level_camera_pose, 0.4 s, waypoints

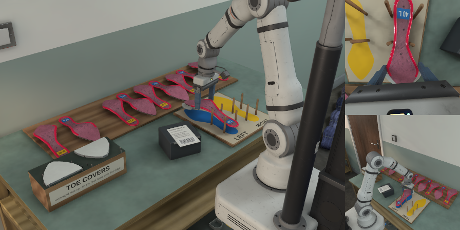R 131 752 1353, -2 100 -4, -62 -4 -78, 84. Base. Camera 833, 0 51 86, 100 -1 0
R533688588498600496438496422084 B500500500

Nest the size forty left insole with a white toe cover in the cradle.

R533695588497600496438496422097
